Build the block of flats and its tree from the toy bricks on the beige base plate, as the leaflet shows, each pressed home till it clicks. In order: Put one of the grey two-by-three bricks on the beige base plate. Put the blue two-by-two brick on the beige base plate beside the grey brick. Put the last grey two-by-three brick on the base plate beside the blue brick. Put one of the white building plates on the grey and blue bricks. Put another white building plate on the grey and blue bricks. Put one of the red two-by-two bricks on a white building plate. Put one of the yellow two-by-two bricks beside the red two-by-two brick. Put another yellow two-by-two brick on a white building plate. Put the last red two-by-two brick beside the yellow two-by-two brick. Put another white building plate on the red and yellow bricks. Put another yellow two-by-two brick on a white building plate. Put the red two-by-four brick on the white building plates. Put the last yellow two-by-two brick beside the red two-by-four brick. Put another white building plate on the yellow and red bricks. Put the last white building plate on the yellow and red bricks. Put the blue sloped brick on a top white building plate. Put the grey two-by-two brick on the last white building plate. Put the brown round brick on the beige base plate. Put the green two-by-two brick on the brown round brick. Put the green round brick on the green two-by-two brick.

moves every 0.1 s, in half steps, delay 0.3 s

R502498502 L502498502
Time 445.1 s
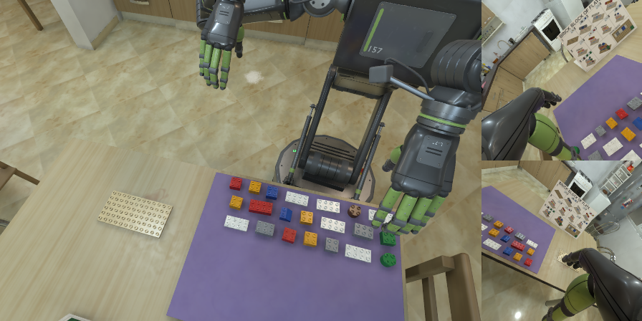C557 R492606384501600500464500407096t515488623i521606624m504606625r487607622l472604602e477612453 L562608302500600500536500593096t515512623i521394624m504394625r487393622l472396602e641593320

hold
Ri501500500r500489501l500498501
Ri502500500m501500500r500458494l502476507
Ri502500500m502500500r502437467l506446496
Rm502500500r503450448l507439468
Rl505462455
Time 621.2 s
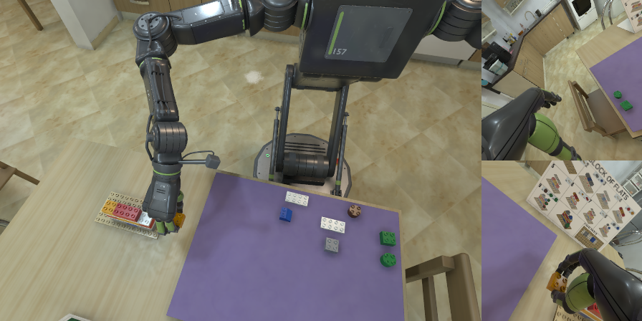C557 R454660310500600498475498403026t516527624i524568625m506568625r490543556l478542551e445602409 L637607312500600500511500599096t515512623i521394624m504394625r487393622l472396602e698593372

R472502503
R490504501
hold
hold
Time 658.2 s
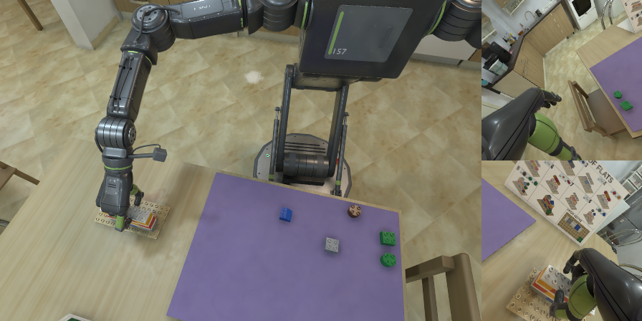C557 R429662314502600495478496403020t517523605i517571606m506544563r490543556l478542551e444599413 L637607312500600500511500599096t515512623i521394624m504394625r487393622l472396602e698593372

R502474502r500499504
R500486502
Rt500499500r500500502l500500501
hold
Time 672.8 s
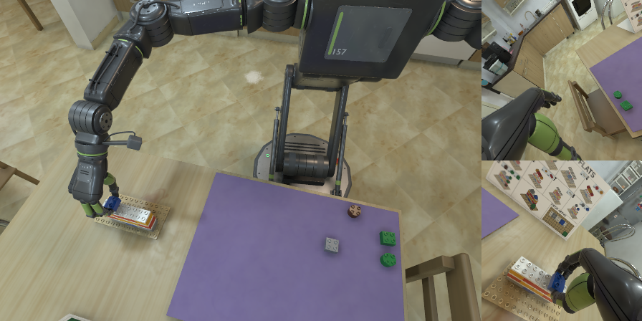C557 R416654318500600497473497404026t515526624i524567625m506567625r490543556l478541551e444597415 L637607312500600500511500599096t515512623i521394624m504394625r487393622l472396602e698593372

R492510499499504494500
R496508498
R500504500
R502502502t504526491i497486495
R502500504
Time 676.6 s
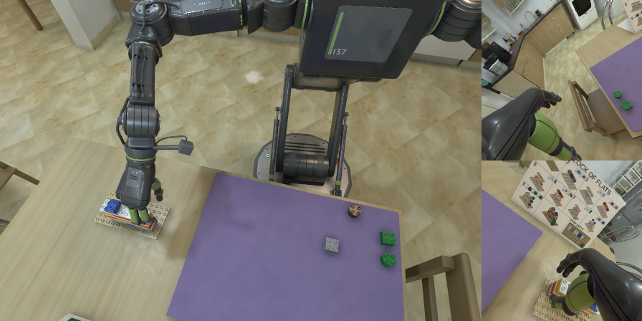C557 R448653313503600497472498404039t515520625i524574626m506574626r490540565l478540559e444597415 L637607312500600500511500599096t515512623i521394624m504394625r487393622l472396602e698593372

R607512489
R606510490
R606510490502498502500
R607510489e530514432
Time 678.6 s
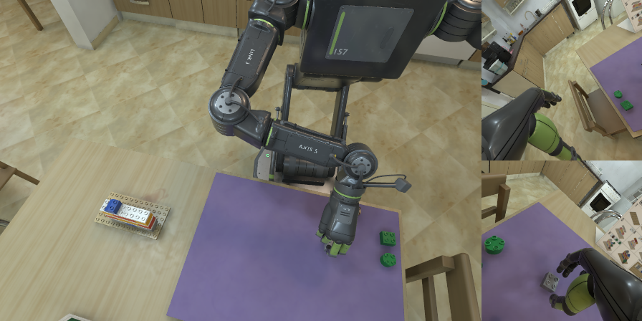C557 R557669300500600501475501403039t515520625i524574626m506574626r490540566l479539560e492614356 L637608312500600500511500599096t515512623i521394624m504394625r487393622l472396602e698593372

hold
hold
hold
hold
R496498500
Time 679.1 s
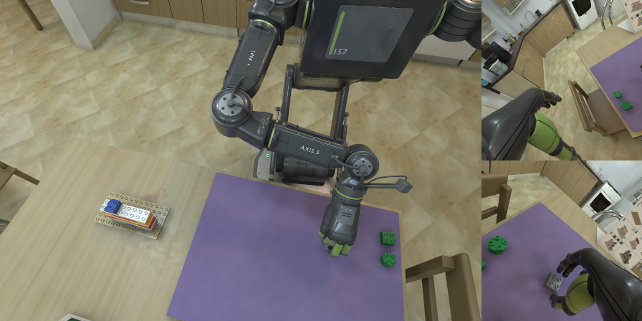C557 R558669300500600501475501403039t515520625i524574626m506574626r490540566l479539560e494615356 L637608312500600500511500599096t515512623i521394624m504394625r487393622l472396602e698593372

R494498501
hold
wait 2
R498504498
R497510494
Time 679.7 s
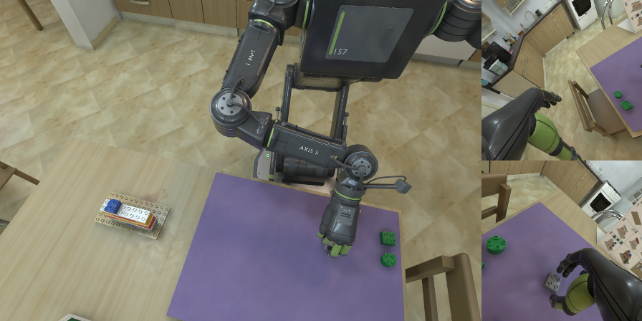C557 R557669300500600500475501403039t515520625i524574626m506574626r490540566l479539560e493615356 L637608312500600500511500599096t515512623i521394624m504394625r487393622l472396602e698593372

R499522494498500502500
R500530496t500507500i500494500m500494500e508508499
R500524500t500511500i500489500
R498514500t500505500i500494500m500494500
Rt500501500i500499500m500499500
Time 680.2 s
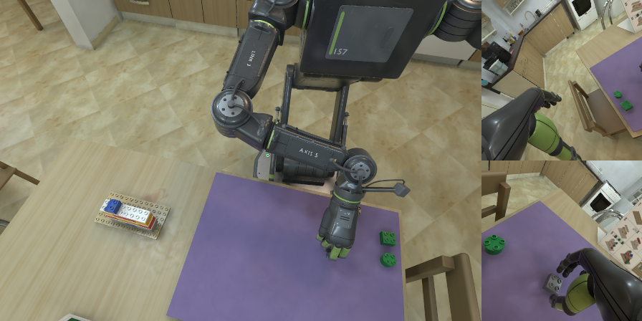C557 R557672299500600500475500403039t515520625i524574626m506574626r490540566l479539560e494616356 L637608312500600500511500599096t515512623i521394624m504394625r487393622l472396602e698593372

Rt502517495i499492497m500492497r500500499l500500499
Rt503531488i498484495m499486494r500500497l500500497
R498502502t504538483i497480493m499482492l501500497
Rr500500497
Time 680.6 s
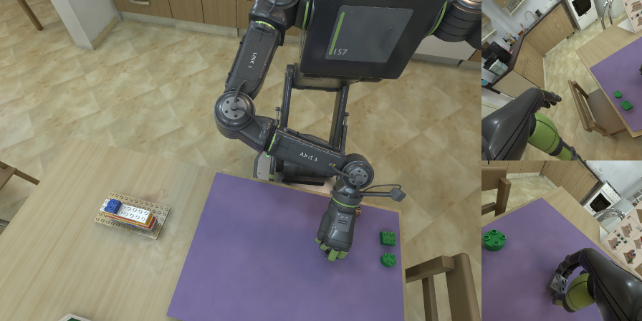C557 R557676298499600500475499403029t515524625i524569626m506568626r490540566l479539560e495617356 L637608312500600500511500599096t515512623i521394624m504394625r487393622l472396602e698593372

R498498502t505538483i497479493m500481492r500500497l501501497
R494488503t505537484i498480493
R486478504t504534486i498481494m499482493r500500497l500500498
R460470505t504532487i498482494m498484493r500501497l500500498
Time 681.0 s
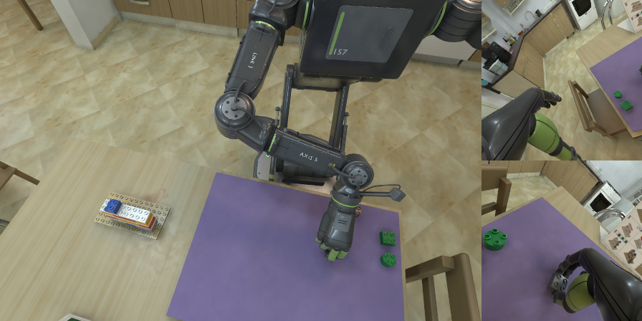C557 R557676298499600500475499403025t515527624i523568625m506568625r490540563l479539556e495617356 L637608312500600500511500599096t515512623i521394624m504394625r487393622l472396602e698593372

R432470508t504530488i498484495m499485494l500500498
R413474512t503529489r500501498l500501498e425478533
R401478514t503528490i498485496m500486495r500501498e420476542
R397480514t503527491i498485496l500501499e423478547
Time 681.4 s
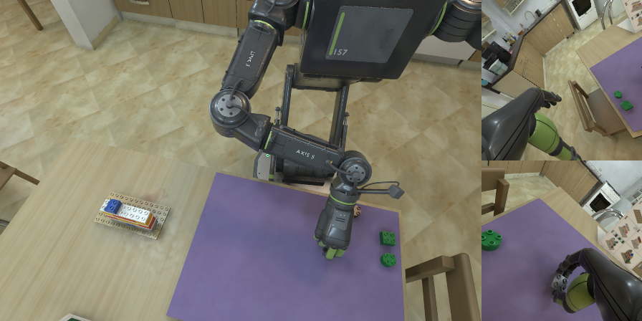C557 R553673299499600500475499403026t515527624i523568625m506568625r490540559l479539554e491616357 L637608312500600500511500599096t515512623i521394624m504394625r487393622l472396602e698593372

R399482514t503526491m499487495r499501499l500501499e426480553
R397482512i499486496r499501499e428478559
R397480512t503525491e435480562
R397480514r500501499l500501500e441478563
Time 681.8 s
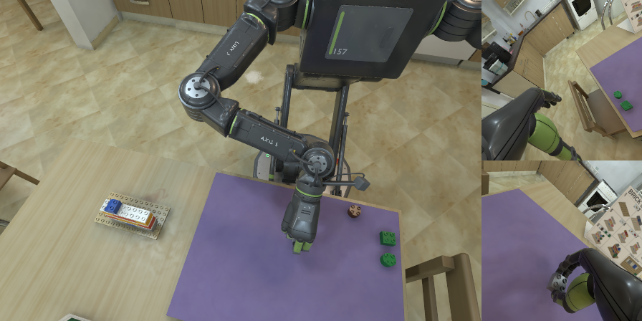C557 R533668301499600499475499403026t515527624i523568625m507568625r490542557l479541552e474611366 L637608312500600500511500599096t515512623i521394624m504394625r487393622l472396602e698593372

R399482514e447480565
R399482514t503527491e453476564
R399482514
R399482512500502498500
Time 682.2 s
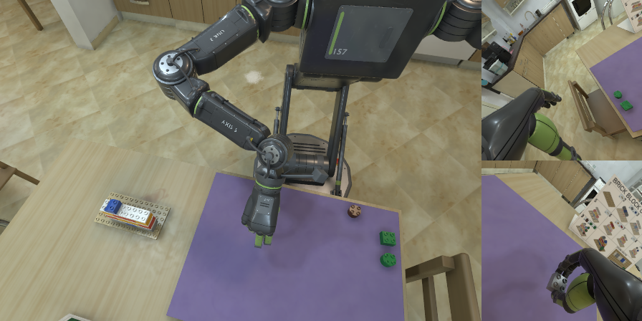C557 R510664304499600499475499403026t515527624i524568625m507568625r490542556l478542551e459606380 L637608312500600500511500599096t515512623i521394624m504394625r487393622l472396602e698593373

R399482512
R399482514
R399480514
R399480514
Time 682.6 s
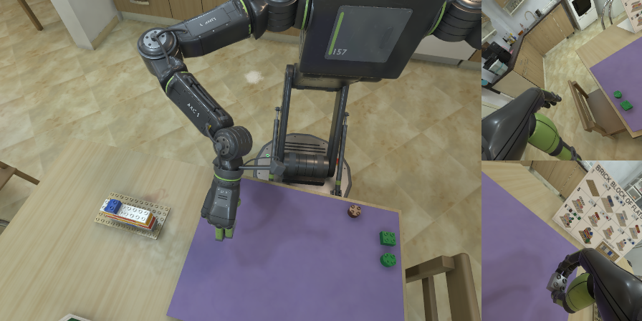C557 R485660307500600498474499403026t515527624i524568625m507568625r490543556l478542551e449601397 L637608312500600500511500599096t515512623i521394624m504394625r487393622l472396602e698593372

R399480514
R399482512
R399482512
R403482513
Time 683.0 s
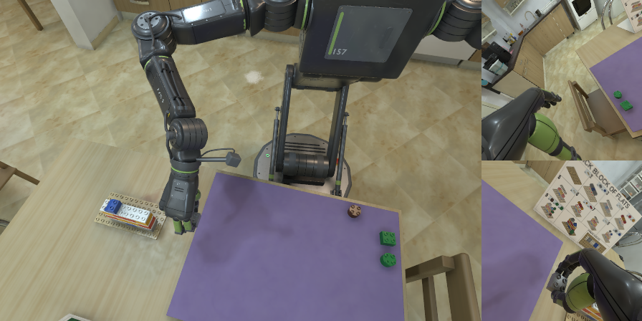C557 R465656309500600498474498403026t515527624i524568625m507568625r490543556l478542551e446599406 L637607312500600500511500599096t515512623i521394624m504394625r487393622l472396602e698593372

R409484513
R429490510
R453496508e498492502
R476500505
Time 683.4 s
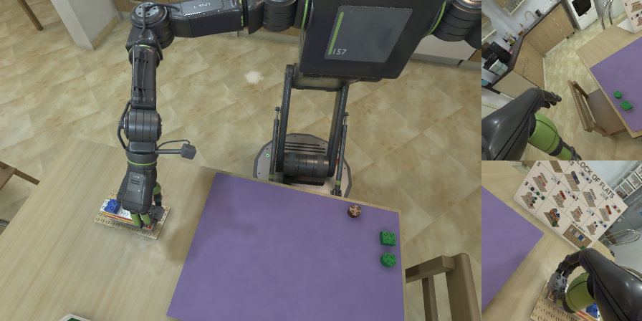C557 R440652312500600498474498404026t515527624i524568625m507568625r490543556l478542551e444597413 L637607312500600500511500599096t515512623i521394624m504394625r487393622l472396602e698593372

R490502503
Rt504527491i497485496
hold
hold
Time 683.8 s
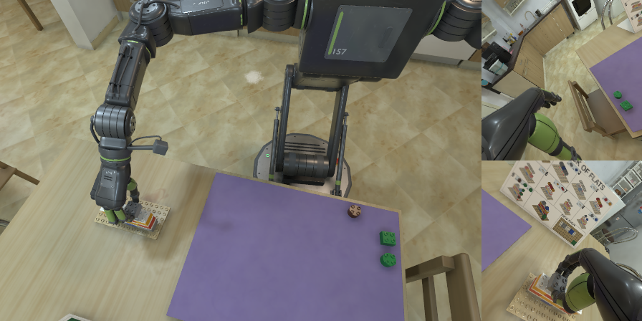C557 R431652314500600497474498404026t515527624i524568625m507568625r490543556l478542551e444596414 L637607312500600500511500599096t515512623i521394624m504394625r487393622l472396602e698593372

hold
hold
R504496500
R506496499
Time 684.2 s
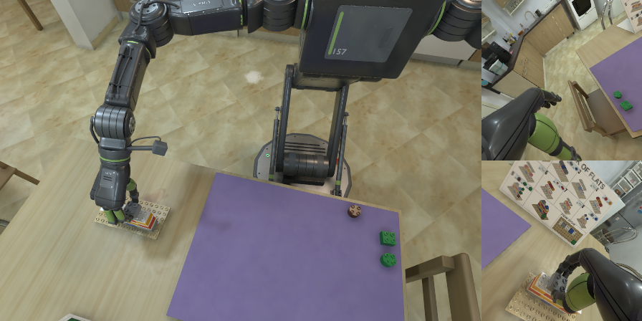C557 R430653314500600497474497404026t515527624i523568626m507567625r490543556l478542551e444596414 L637607312500600500511500599096t515512623i521394624m504394625r487393622l472396602e698593372

hold
hold
hold
R500506502498496498500
R498514502498494498500
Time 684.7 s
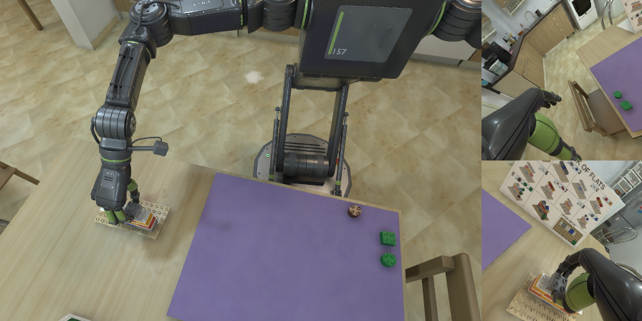C557 R431652313500600497474498404026t515527624i523568626m507567625r490543556l478542551e444596413 L637607312500600500511500599096t515512623i521394624m504394625r487393622l472396602e698593372

R498512502
R500506502
R502502502
R502500502
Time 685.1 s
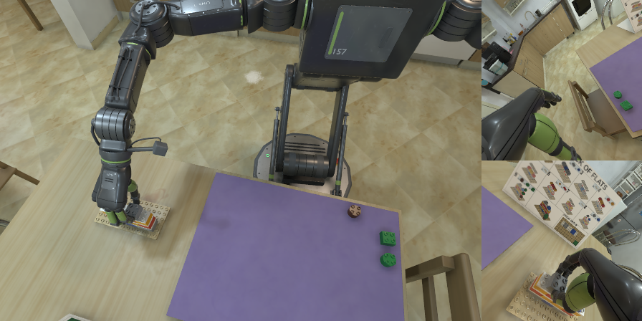C557 R431655313501600497476497403026t515527624i523568626m507567625r490543556l478542551e444597414 L637607312500600500511500599096t515512623i521394624m504394625r487393622l472396602e698593372

R502500504
R504500504
R502498500
R500498498
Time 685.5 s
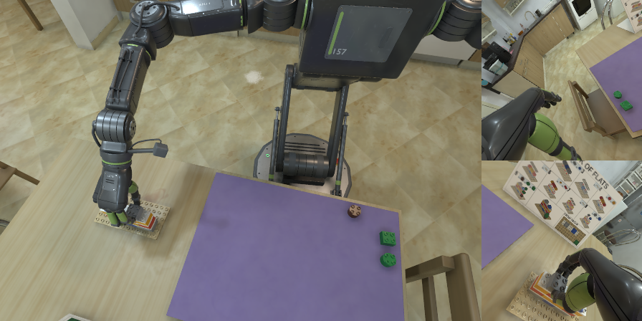C557 R431656313501600497476497403026t515527624i523568626m507567625r490543556l478542551e444597413 L637607312500600500511500599096t515512623i521394624m504394625r487393622l472396602e698593372

R498500500
R498500504
hold
R502502502
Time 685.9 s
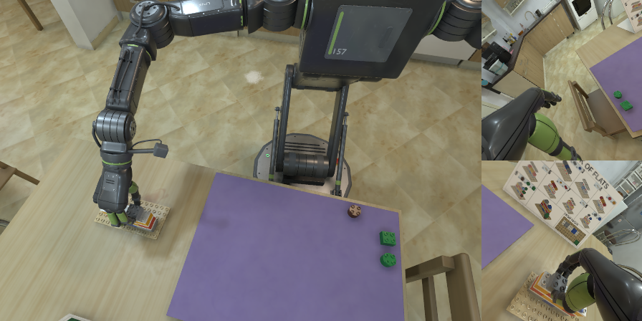C557 R431656313501600497476497403026t516527624i523568626m507567625r490543556l478542551e444597413 L637607312500600500511500599096t515512623i521394624m504394625r487393622l472396602e698593372

R502508502t502526491i499486496m499488496
R502516502
R502520502502500500500
R502524502t502527490i498485495
hold
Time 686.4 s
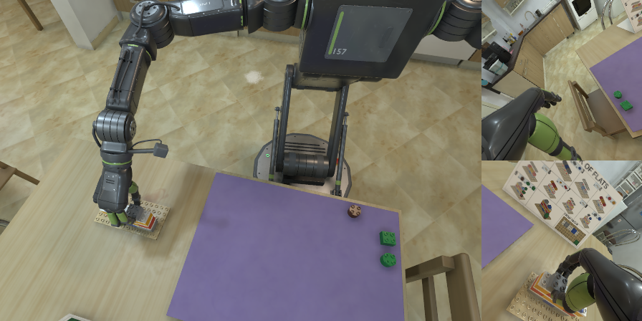C557 R431656313501600496476496403026t515527624i523568626m506567625r490543556l478542551e444597413 L637607312500600500511500599096t515512623i521394624m504394625r487393622l472396602e698593372

R500520504t503529490m500488496
Rt504533487i498483494m500485494
Rt504535486i498482494m499484494
Rt503527491i499486496m499488496
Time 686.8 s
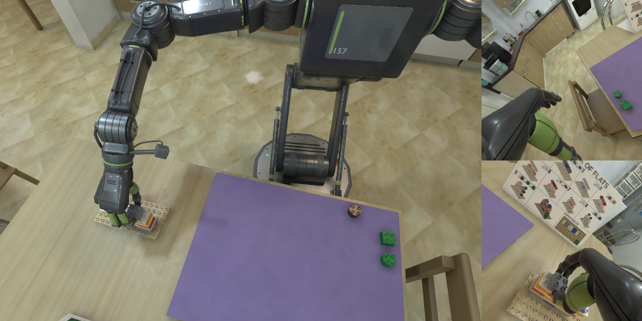C557 R431657313500600496476496403025t515526624i524567625m506567625r490543556l478542551e444598413 L637607313500600499511501599096t515512623i521394624m504394625r487393622l472396602e698593372

R500512502t501510498i500495499m500496499
R500506502t500499500i500501500m501501500
R502502502t500497500i499503500m500503500
R502498504500500500500t500495500i499505500m500505500
R500494504498500500500t500495500i500506500m500506500r500498504l501498503
R502488502i500503500m500504500r500499504l500499503
R504478502r500498507l500499504
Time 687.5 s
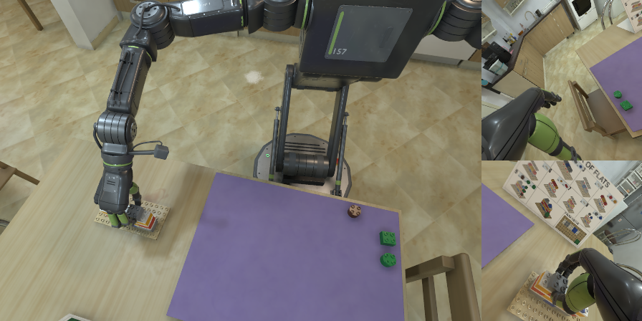C557 R431657313501600497476497403030t515524624i524569625m506569625r490543556l478542551e444598413 L637608312500600500511500599096t515512623i521394624m504394625r487393622l472396602e698593372

R508468501l500499502
R533464504r500500503l501498504
R563466507r500500502
R589482508500502500500r500500502l501499503
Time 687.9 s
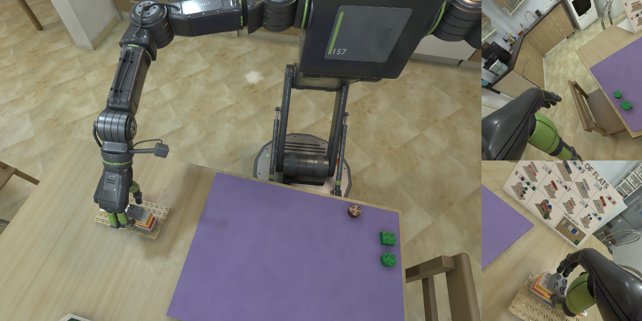C557 R431654313501600496476496403040t515519624i523574625m506574625r490541562l478541555e444597414 L637607312500600500511500599096t515512623i521394624m504394625r487393622l472396602e698593372

R606502510t500501500
R612512511500502500500r500500501
R610512509500502500500r500500501
R610512509500502500500e505502471
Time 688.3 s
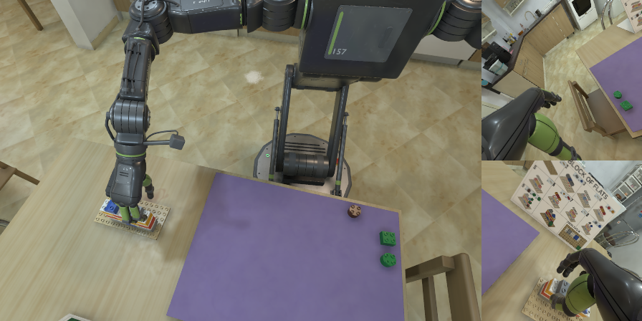C557 R443650314501600496476496403040t515519624i523574625m506574625r490540565l479539558e443596416 L637607312500600500511500599096t515512623i521394624m504394625r487393622l472396602e698593372

R610512509
R610510509502502500500
R610512511502502500500
R608510511500502500500
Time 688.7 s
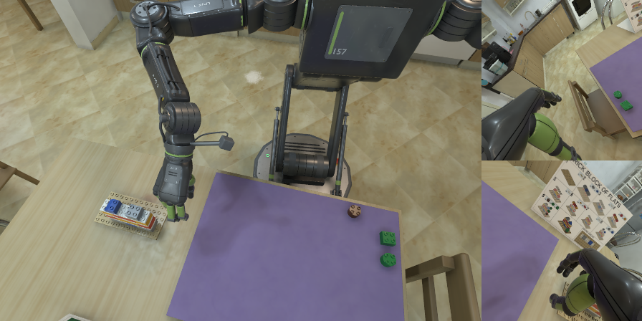C557 R468653316500600496474497403039t515520624i523574625m506574625r490540566l479539559e444597412 L637607312500600500511500599096t515512623i521394624m504394625r487393622l472396602e698593372

R608512509500502500500
R610512509e535516423
R610512509500502500500
R608512509
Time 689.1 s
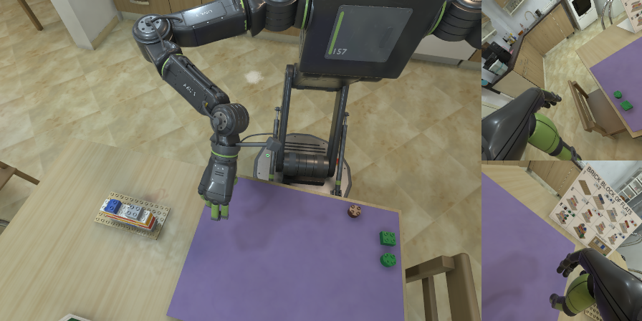C557 R492656318500600497473498404039t515520624i523574625m506574625r490540566l479539559e447600400 L637608312500600500511500599096t515512623i521394624m504394625r487393622l472396602e698593372

R608512511502502500500
R608512509e569522419
R608512509e579520422
R608512509500502500500e584526430
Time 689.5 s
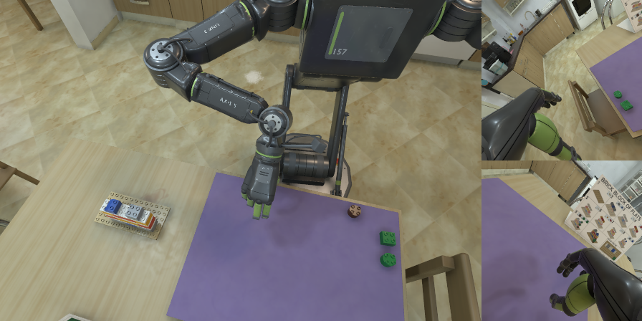C557 R516659319500600498471498404039t515520624i523574625m506574625r490540566l479539559e457605383 L637608312500600500511500599096t515512623i521394624m504394625r487393622l472396602e698593372

R608512509e593528437
R608512509e598526444
R606512510500502500500e601524452
R606512510e604520460
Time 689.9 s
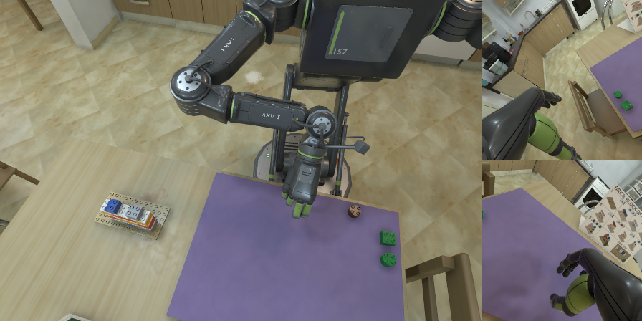C557 R543663321500600499470499405039t515520624i523574625m506574625r490540566l479539559e479612363 L637608312500600500511500599096t515512623i521394624m504394625r487393622l472396602e698593372

R602512510e601518470
R580514509e581516482
R555514508500502498500
R529510505
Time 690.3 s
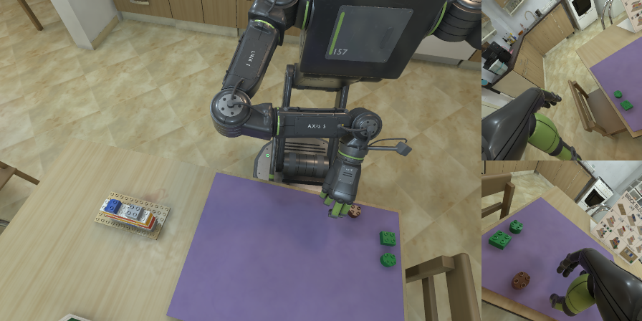C557 R565666322500600500469499405039t515520624i523574625m506574625r490540566l479539559e496616355 L637608312500600500511500599096t515512623i521394624m504394625r487393622l472396602e698593372

R508506501
hold
R498500502
hold
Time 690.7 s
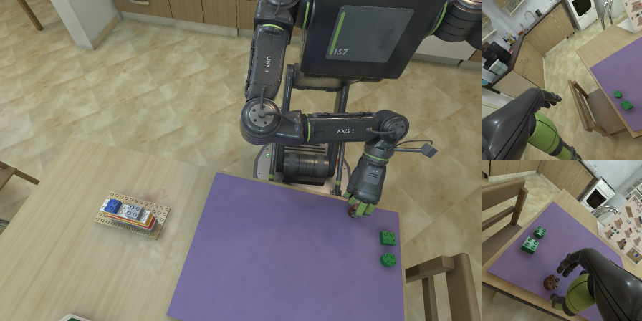C557 R578669324500600500468500405039t515520624i523574625m506574625r490540566l479539559e509619353 L637608312500600500511500599096t515512623i521394624m504394625r487393622l472396602e698593372

hold
hold
hold
R496498502
R494498503
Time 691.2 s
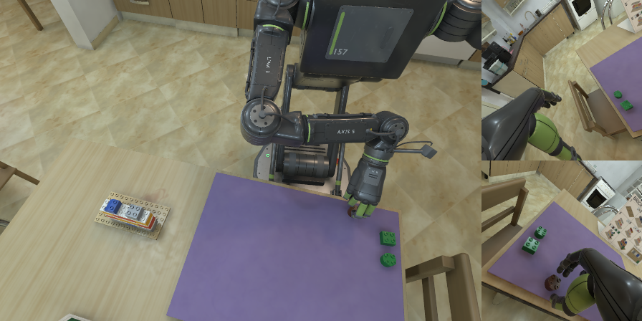C557 R578670324500600500468500405039t515520624i523574625m506574625r490540566l479539559e509619353 L637608312500600500511500599096t515512623i521394624m504394625r487393622l472396602e698593372

hold
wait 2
R498504498
R499510492500500502500
R497520492
